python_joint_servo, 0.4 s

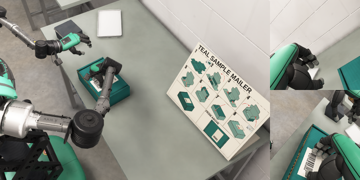R joints 76 39 -89 92 108 -55 -50, 437 -30 915, -7 2 -100, -5 100 2, 42, tips 15 18 124, 21 75 125, 4 75 125, -12 76 122, -27 78 109. L joints 41 55 -73 132 -21 -79 87, 463 140 971, 57 6 -82, -81 -7 -58, 32, tips 15 -23 124, 20 -69 125, 4 -70 126, -13 -70 122, -27 -73 109. Torso joints 318. Base. Camera 166 -848 1947, 30 53 -79, 86 -51 -1
right.servo_j([1.327, 0.683, -1.561, 1.613, 1.881, -0.959, -0.872])
right.gripper.move(0.042)
right.move_thumb(0.015, 0.018, 0.124)
right.move_index(0.021, 0.075, 0.125)
right.move_middle(0.004, 0.075, 0.125)
right.move_ring(-0.012, 0.076, 0.122)
right.move_little(-0.027, 0.078, 0.109)
left.servo_j([0.708, 0.956, -1.266, 2.313, -0.371, -1.377, 1.512])
left.gripper.move(0.032)
left.move_thumb(0.015, -0.023, 0.124)
left.move_index(0.020, -0.069, 0.125)
left.move_middle(0.004, -0.070, 0.126)
left.move_ring(-0.013, -0.070, 0.122)
left.move_little(-0.027, -0.073, 0.109)
torso.move(0.318)
base.move(0.000, 0.000, 0.000)

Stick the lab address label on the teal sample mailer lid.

right.servo_j([1.312, 0.675, -1.572, 1.603, 1.884, -0.935, -0.889])
right.move_thumb(0.015, 0.019, 0.124)
right.move_little(-0.027, 0.077, 0.109)
left.servo_j([0.709, 0.956, -1.265, 2.312, -0.368, -1.376, 1.512])
left.gripper.move(0.031)
left.move_ring(-0.013, -0.071, 0.122)
left.move_little(-0.027, -0.072, 0.109)
